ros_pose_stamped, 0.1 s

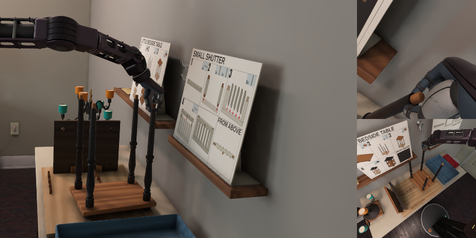R 691 -150 412, -1 -1 -100, 100 -4 -1, 5, tips 12 29 104, 13 55 105, 6 37 56, -8 34 51, -18 33 46. Base. Camera 271 -1474 707, 36 91 -23, 93 -35 9
pose: {position: {x: 0.6906, y: -0.1504, z: 0.4120}, orientation: {x: -0.722, y: -0.691, z: 0.006, w: 0.002}}
gripper: {position: 0.0045}
thumb: {thumb_x: 0.0124, thumb_y: 0.0288, thumb_z: 0.1039}
index: {index_x: 0.0128, index_y: 0.0552, index_z: 0.1050}
middle: {middle_x: 0.0055, middle_y: 0.0367, middle_z: 0.0556}
ring: {ring_x: -0.0084, ring_y: 0.0337, ring_z: 0.0508}
little: {little_x: -0.0177, little_y: 0.0331, little_z: 0.0457}
base: {forward: 0.0000, left: 0.0000, turn_left: 0.000}

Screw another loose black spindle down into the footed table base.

pose: {position: {x: 0.6920, y: -0.1514, z: 0.4121}, orientation: {x: -0.855, y: -0.519, z: 0.003, w: 0.000}}
gripper: {position: 0.0000}
thumb: {thumb_x: 0.0137, thumb_y: 0.0401, thumb_z: 0.1005}
index: {index_x: 0.0146, index_y: 0.0431, index_z: 0.1015}
middle: {middle_x: 0.0055, middle_y: 0.0367, middle_z: 0.0536}
ring: {ring_x: -0.0084, ring_y: 0.0337, ring_z: 0.0493}
little: {little_x: -0.0173, little_y: 0.0328, little_z: 0.0443}
